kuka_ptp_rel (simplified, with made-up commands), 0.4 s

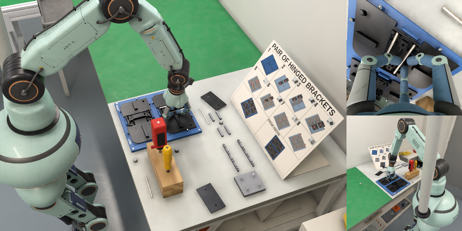R joints 5 45 106 22 27 64, 468 0 822, -1 17 -99, 1 -99 -17, 14, tips 0 -15 133, 13 7 132, -13 8 133. Torso joints 310. Base. Camera 116 -956 1927, 23 63 -74, 94 -35 -1

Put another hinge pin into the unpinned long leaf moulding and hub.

PTP_REL {A1 -0.01, A2 -0.42, A3 0.08, A4 -0.25, A5 0.32, A6 0.29}
GRIP(14.7)
